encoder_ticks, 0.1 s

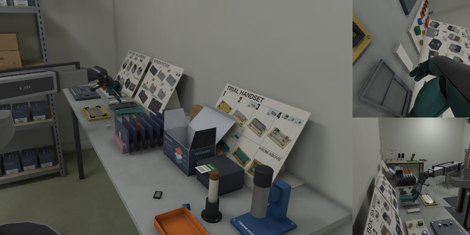R joints -46 88 145 13 -41 -66, 579 564 863, 56 3 -83, -6 100 -1, 81, tips 15 0 122, 24 95 121, 6 96 123, -9 32 78, -18 32 70. Torso joints 558. Base. Camera 645 -1088 1345, 16 92 -35, 99 -16 2
1529,3051,145,2192,1581,1301,81,15,0,122,24,95,121,6,96,123,-9,32,78,-18,32,70,558,0,0,2048

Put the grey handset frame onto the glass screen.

1556,3031,154,2348,1593,1053,81,15,0,122,24,95,121,6,96,123,-9,31,77,-18,33,70,558,0,0,2048
